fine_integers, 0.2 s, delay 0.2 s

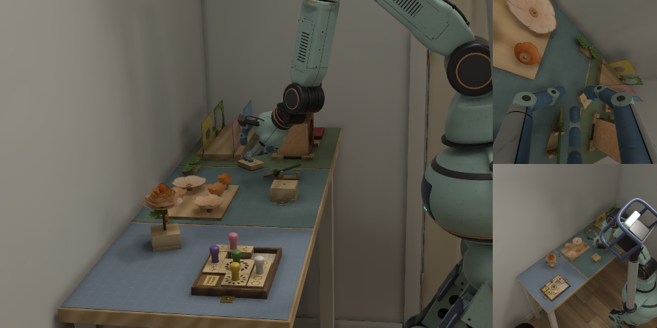R 510 -101 892, 62 -44 -65, -19 -89 42, 34, tips 0 -25 146, 22 12 147, -21 12 146. Base. Camera 116 1807 1502, 20 -93 -32, -98 -19 -4
51037,-10149,89167,24948,-409,9432,3379,0,-2495,14641,2194,1236,14677,-2128,1226,14633,0,0,0

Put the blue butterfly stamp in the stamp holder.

52034,-18402,88424,24390,-2052,9503,3386,0,-2513,14634,2185,1227,14682,-2146,1225,14631,2,-10,1
